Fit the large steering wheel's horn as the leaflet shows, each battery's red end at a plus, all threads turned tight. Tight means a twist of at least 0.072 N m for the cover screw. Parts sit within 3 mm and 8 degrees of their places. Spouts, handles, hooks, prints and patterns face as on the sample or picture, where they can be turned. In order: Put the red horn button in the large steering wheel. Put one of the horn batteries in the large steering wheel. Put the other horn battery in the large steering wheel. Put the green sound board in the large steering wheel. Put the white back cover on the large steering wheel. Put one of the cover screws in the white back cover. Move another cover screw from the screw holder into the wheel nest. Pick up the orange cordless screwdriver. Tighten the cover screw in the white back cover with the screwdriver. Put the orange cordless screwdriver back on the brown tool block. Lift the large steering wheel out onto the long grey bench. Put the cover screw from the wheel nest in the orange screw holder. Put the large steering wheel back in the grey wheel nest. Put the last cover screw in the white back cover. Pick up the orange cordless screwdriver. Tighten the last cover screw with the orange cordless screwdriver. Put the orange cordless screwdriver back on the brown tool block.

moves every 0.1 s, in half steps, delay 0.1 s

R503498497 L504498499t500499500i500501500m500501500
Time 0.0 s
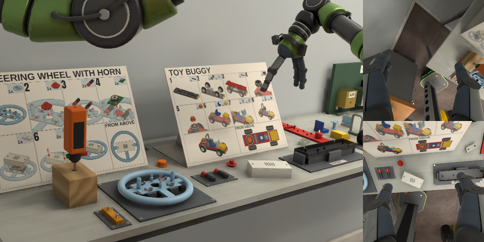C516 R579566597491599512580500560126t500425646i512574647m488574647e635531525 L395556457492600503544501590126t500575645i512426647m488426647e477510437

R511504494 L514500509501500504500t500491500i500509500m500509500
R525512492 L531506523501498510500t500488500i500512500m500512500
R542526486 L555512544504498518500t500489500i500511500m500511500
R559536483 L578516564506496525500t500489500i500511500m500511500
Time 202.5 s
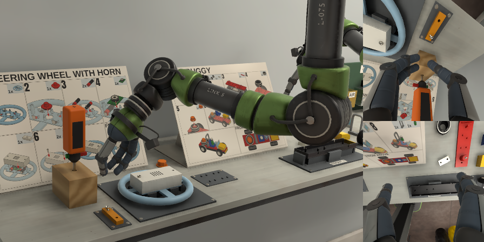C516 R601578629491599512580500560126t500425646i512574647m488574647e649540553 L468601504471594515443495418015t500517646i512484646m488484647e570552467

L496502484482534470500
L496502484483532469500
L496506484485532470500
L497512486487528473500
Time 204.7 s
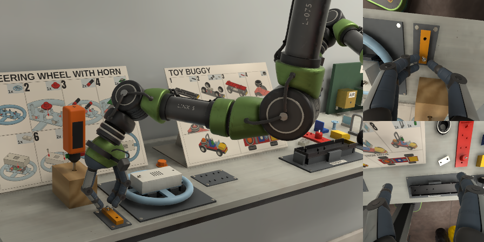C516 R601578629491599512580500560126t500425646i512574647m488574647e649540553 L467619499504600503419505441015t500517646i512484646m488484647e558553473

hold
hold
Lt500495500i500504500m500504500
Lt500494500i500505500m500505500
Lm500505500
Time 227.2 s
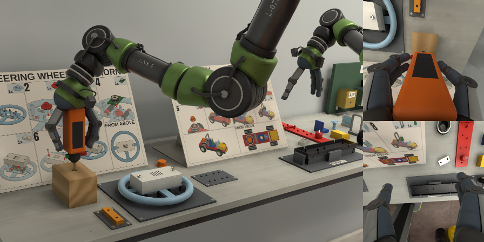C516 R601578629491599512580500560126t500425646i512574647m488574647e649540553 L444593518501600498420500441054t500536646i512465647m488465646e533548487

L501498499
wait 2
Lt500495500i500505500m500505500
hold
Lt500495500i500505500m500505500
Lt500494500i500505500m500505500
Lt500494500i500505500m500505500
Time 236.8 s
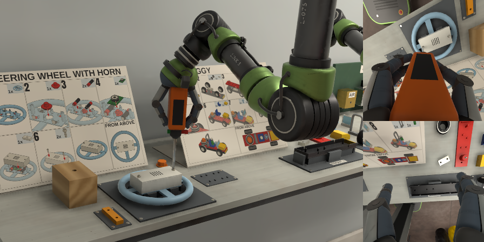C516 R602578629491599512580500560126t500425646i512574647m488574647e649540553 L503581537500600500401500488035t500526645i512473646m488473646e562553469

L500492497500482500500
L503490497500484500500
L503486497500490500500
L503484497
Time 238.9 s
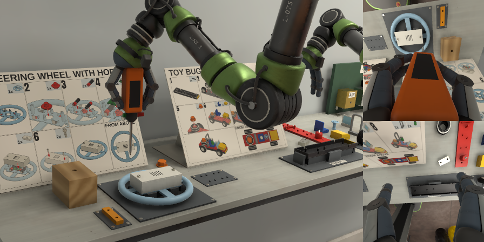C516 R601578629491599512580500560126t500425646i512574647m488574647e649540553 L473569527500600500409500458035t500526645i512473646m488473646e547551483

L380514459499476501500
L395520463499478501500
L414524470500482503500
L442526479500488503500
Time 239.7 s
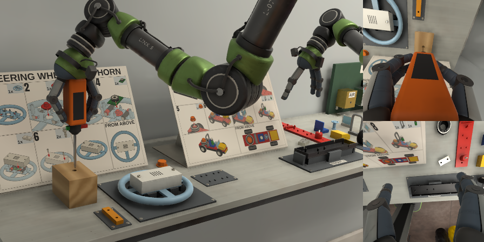C516 R601578629491599512580500560126t500425646i512574647m488574647e649540553 L445576518500600500419500441035t500526645i512473646m488473646e531547488

hold
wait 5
L504496501500498500500
L504500501
L504502501
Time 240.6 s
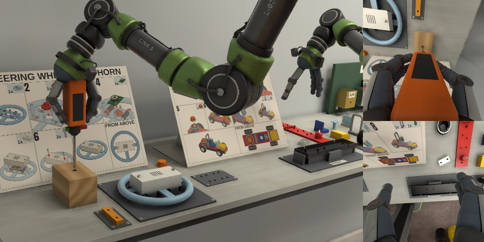C516 R601578629491599512580500560126t500425646i512574647m488574647e649540553 L444577518500600500419500441035t500526645i512473646m488473646e531547488

L504506499
L504508499501500501500
L504508499
L503506497
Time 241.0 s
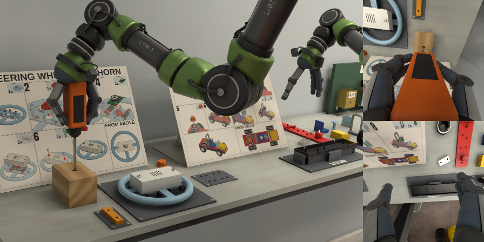C516 R601578629491599512580500560126t500425646i512574647m488574647e649540553 L445578518500600500420500441035t500526645i512473646m488473646e531547488

hold
hold
L503496500
L503496500
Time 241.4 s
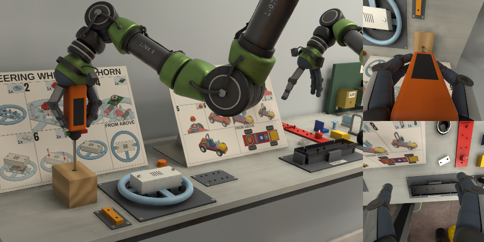C516 R601578629491599512580500560126t500425646i512574647m488574647e649540553 L445579518499600500420500441035t500526645i512473646m488473646e532547488

hold
L503498500
L503508500
L503522500
L503538497
L503548497
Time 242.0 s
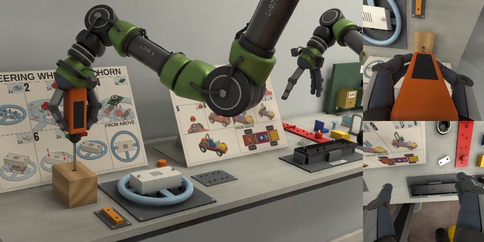C516 R601578629491599512580500560126t500425646i512574647m488574647e649540553 L445582518499600500420499441035t500526645i512473646m488473646e532547488

L503550497
L504546499
L504534499
L504522499
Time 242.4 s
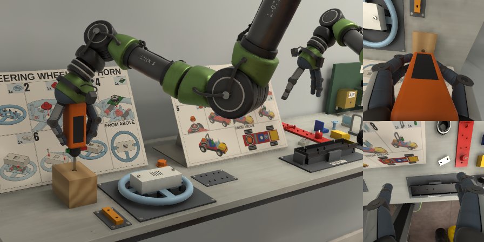C516 R601578629491599512580500560126t500425646i512574647m488574647e649540553 L445591518500600500420500440035t500526645i512473646m488473646e534548487

L503510500
hold
hold
hold
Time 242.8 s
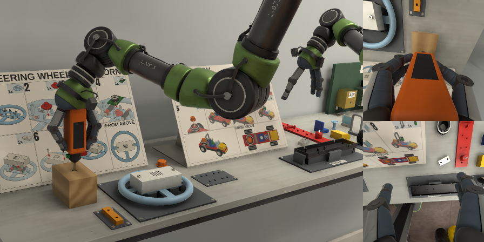C516 R601578629491599512580500560126t500425646i512574647m488574647e649540553 L445593518499600500420499441035t500526645i512473646m488473646e534548487

Lt500476491i500519495m500519495
Lt500492498i500507499m500507499
Lt500501500i500499500m500499500
Lt500502500i500498500m500498500
L503498497t500503500i500497500m500497500
Lt500503500i500496500m500496500
Lt500507500i500494500m500494500
hold
Li500497500m500497500
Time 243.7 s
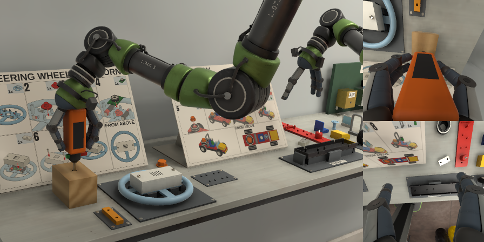C516 R601578629491599512580500560126t500425646i512574647m488574647e649540553 L445593518499600500420500441048t500533645i512467646m488467646e534548487

hold
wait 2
L503478500
L503458500
L501430499
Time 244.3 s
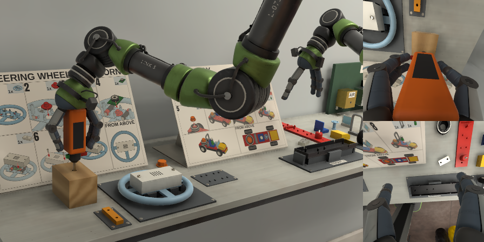C516 R601578629491599512580500560126t500425646i512574647m488574647e649540553 L445593518499600500420500441053t500536645i512466646m488466646e534548487

L501412499
L501396499
L503390497
L507390493500500503500
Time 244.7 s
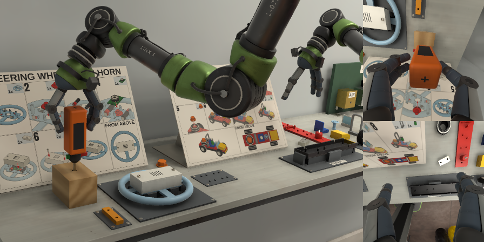C516 R601578629491599512580500560126t500425646i512574647m488574647e649540553 L445580518499600500420499440053t500536645i512466646m488466646e532547488

L514400483501500507500
L526416469503500514500
L537434455506500523500
L548452438507500533500
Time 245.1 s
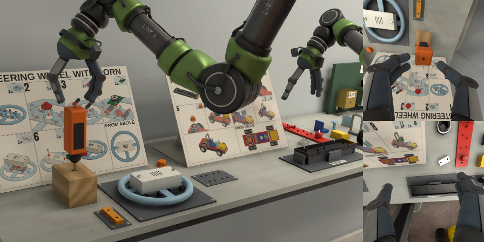C516 R601578629491599512580500560126t500425646i512574647m488574647e649540553 L446563516495600501420497441053t500536645i512466646m488466646e531547489

L558466428508500537500
L561474422508500540500
L560478427510500538500
L551482438507500533500
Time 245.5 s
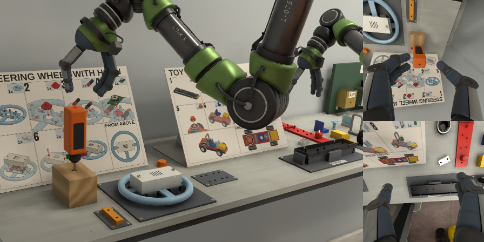C516 R601578629491599512580500560126t500425646i512574647m488574647e649540553 L454556505476597506422484440053t500536645i512466646m488466646e546552479

L541486451506500525500
L526490469503500517500
hold
hold
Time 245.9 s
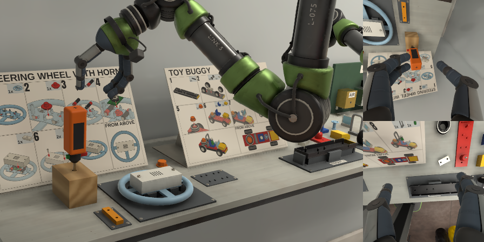C516 R601578629491599512580500560126t500425646i512574647m488574647e649540553 L461553497461592509425474439053t500536645i512466646m488466646e563553471

hold
hold
hold
hold
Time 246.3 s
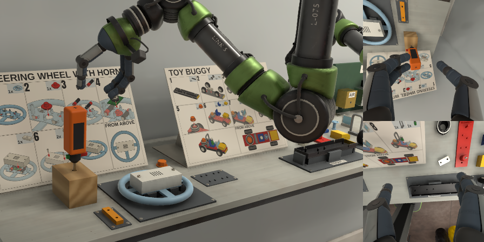C516 R601578629491599512580500560126t500425646i512574647m488574647e649540553 L461553496459591509425472439053t500536645i512466646m488466646e564553470

hold
L501502496
hold
hold
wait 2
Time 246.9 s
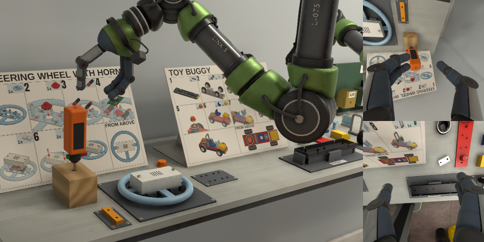C516 R601578629491599512580500560126t500425646i512574647m488574647e649540553 L461553496459591509425472439053t500536645i512466646m488466646e564553470

hold
hold
hold
hold
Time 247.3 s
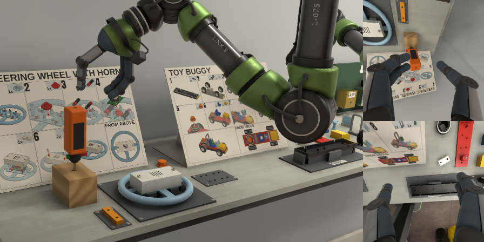C516 R601578629491599512580500560126t500425646i512574647m488574647e649540553 L461553496459591509425472439053t500536645i512466646m488466646e564553470

hold
hold
hold
hold
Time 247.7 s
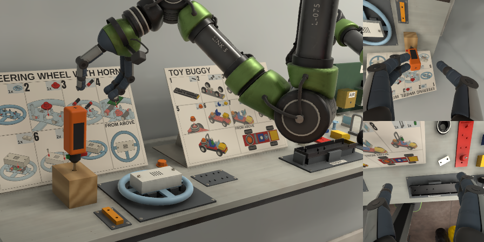C516 R601578629491599512580500560126t500425646i512574647m488574647e649540553 L461553496459591509425472439053t500536645i512466646m488466646e564553470

done
